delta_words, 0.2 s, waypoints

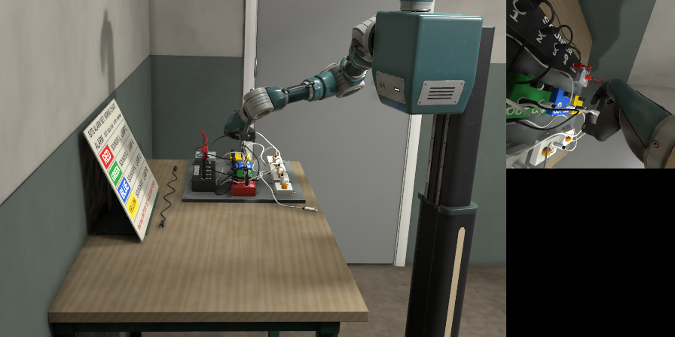R -16 468 1866, 30 71 64, -91 0 42, 9, tips 17 30 106, 18 65 107, 6 43 74, -10 40 66, -21 39 59. Base. Camera 591, 1 29 96, 100 -3 0

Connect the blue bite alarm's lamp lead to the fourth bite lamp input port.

R right 1 up 11 near 81 tipnear 18 ccw 23 tipleft 4 open 1t500500500i500500501m500500501r500500501l500500500 B500500500
